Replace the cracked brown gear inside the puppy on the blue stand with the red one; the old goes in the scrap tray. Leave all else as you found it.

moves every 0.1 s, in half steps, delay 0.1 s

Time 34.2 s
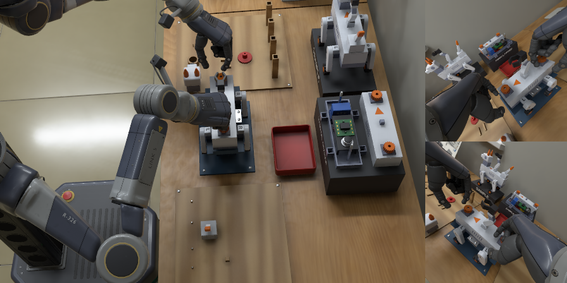C558 R482756425494598521596500529016t515524624i516567625m506543574r490540566l479539559e443732333 L484756463495597478403500522016t515476624i516433625m506457574r490460566l479461560e411743528

R536502468 L518500455e531486485
R521496463 L501498454e524494485
R523496462 L500496452e529496478
R525498454t491505500 L498498449t509496500e526498481
R519498447t490508499i500501500 L491500450t514490500e517498486
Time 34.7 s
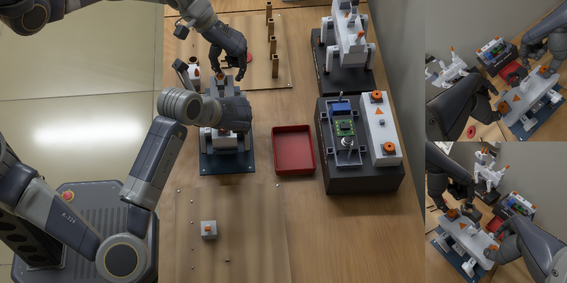C558 R492756421493597521595500530023t525518625i515568625m506543574r490540566l479539559e442732332 L491756454495598479403500522024t505483624i516431626m506457574r490460566l479461560e421739523

R484498451t486515498e478502466 L467500477t511484499
R444500478t493513498e478504471 L440502513t502494499
R438496512500500500500t500502500 L450498539t498500500
R458496536t503498500 L477496547t496502500
R471498540t503497501 L493498545
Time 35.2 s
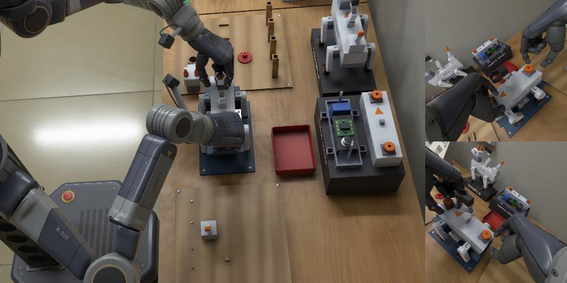C558 R486756413494597522596500529014t512527624i515569625m506544574r490540566l479539559e438733324 L483756451495598479403500522014t518473624i516431626m506457574r490460566l479461560e417741525

R470502539i501497500 L495502546t499502500i499503499
R470502539i502490499 L492502547i499510498
R477500538i502486499 L499498537i500513498
R521498527i501491499 L534496508
R564500513i500499500e518484523 L564500480i500501500e549478482
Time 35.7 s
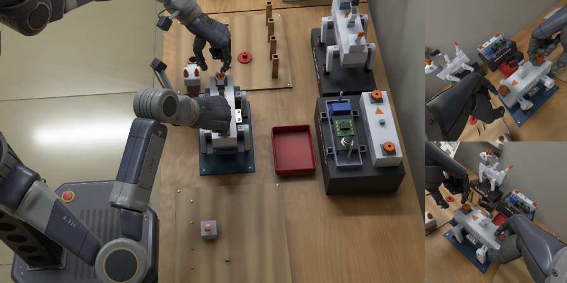C558 R480756423494597522596500529017t515524625i515569625m506543574r490540566l479539559e442733331 L482756463495597478403500522017t515476624i515431625m506457574r490460566l479461560e410743529

R561502490 L549502463i500498500
R533500469i499502501 L515500456
R519496462 L498496455
R521496461t496502499 L498496451i500499501
R527498455t492505499 L498498449t508495501
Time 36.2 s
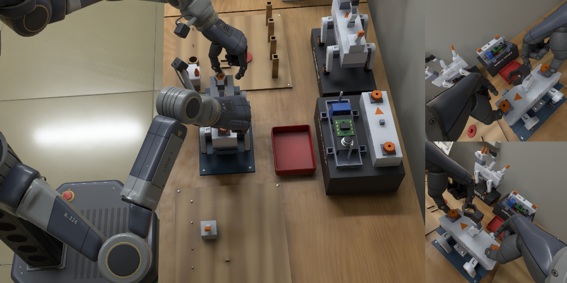C558 R492756422493597522596500529021t522520625i515569626m506543574r490540566l479539559e443731332 L491756456495598479403500522021t508480624i515431625m506457574r490460566l479461560e420739524

R521500452t491511498 L498500455t509487500
R493500471t495515498 L480502485t504488499e493502506
R458500497t500504499 L460500517t500497500
R453496523t502499500e501500503 L467496540t498501500
R470496539e515492520 L491496544t498503500
